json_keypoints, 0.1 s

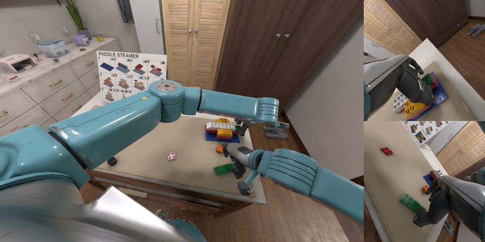R 401 -36 56, 0 0 -100, 76 65 0, 27, tips 17 18 107, 16 76 107, 6 44 74. L 589 -36 64, 0 0 -100, -94 -35 0, 24, tips 17 -20 107, 16 -73 108, 6 -44 67. Base. Head 27 47. Camera 149 35 496, 61 31 -73, 45 -89 0
{"right": {"points": [400.9, -36.5, 176.0, 383.3, -51.4, 55.9, 419.0, -21.0, 56.1], "thumb": [16.7, 17.9, 106.8], "index": [16.4, 75.8, 107.3], "middle": [6.0, 43.8, 74.3]}, "left": {"points": [589.1, -35.6, 184.4, 568.7, -43.3, 64.4, 609.5, -27.8, 64.4], "thumb": [16.8, -19.9, 106.7], "index": [16.4, -73.4, 108.2], "middle": [6.1, -43.7, 66.7]}, "base": [0.0, 0.0, 0.000], "head": [0.467, 0.817]}

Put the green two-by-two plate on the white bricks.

{"right": {"points": [401.1, -35.9, 175.8, 383.4, -50.9, 55.8, 419.2, -20.5, 55.9], "thumb": [16.6, 17.6, 106.8], "index": [16.6, 75.8, 107.7], "middle": [6.0, 43.9, 74.3]}, "left": {"points": [589.6, -32.4, 183.2, 572.9, -38.7, 63.3, 606.1, -26.1, 63.2], "thumb": [16.7, -25.0, 106.7], "index": [16.8, -67.6, 108.1], "middle": [6.1, -43.6, 74.8]}, "base": [-0.1, 0.2, 0.000], "head": [0.464, 0.818]}
